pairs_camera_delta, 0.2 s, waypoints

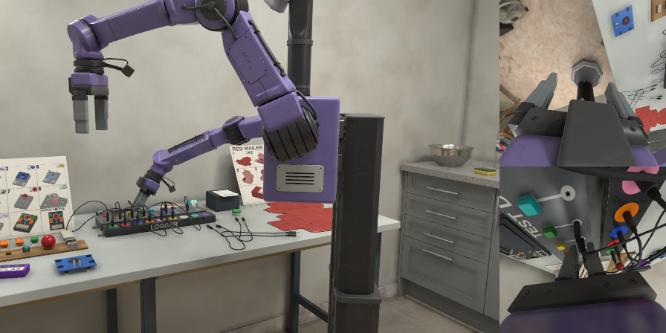R -444 160 1701, -49 86 -14, 49 14 -86, 19. L -373 -94 1033, -1 99 16, 8 -16 98, 94. Base. Camera 503, 1 -99 -16

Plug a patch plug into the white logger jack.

R: position x=+24 y=-37 z=-17 rotation rx=+0.1 ry=-5.4 rz=-1.1 | L: position x=+0 y=+0 z=+0 | base forward=+0 left=+0 turn_left=+0.0
